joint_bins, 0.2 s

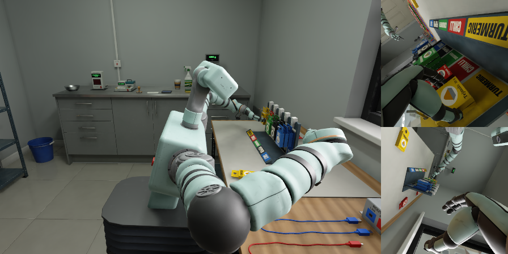R joints 106 111 -72 125 -21 34 52, 484 -196 281, 81 41 -42, -35 91 21, 65, tips 13 0 104, 18 78 105, 3 78 105. L joints 100 107 -121 65 6 82 -37, 538 595 120, 97 -1 -24, 2 100 1, 55, tips 13 -6 105, 18 -73 106, 4 -73 105. Torso joints 142. Base. Camera 113 -784 538, -2 94 -33, 100 2 0

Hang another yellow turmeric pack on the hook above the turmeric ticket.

128 128 128 128 128 128 128 207 128 128 128 128 128 128 128 128 128 128 128 128 128 128 128 128 189 128 132 128 128 125 128 128 124 128 128 128 128 128
